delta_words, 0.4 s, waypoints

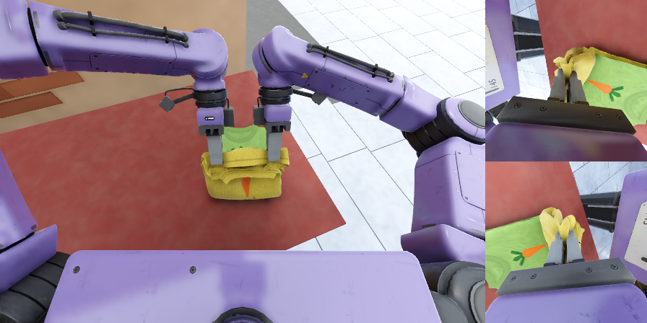R 73 410 239, 4 83 -56, 5 -56 -83, 11. L -62 410 230, 3 83 -55, -5 55 83, 11. Base. Head 0 62. Camera 588, 0 88 47, 100 0 0

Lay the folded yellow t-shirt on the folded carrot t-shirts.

R left 5 down 70 away 80 tipnear 10 close 3 L left 6 down 69 away 80 tipnear 10 tipright 1 close 4 B500500500 E499500
